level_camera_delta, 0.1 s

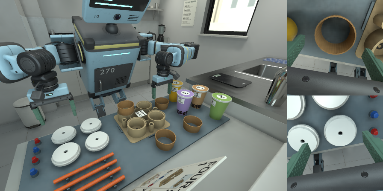R -320 307 391, 0 100 0, -84 0 -54, 94. L 109 354 667, 2 100 0, -85 2 -53, 104. Base. Camera 446, 0 48 88, 100 -1 0

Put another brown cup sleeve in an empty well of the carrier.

R500500500 L501508499 B500500500
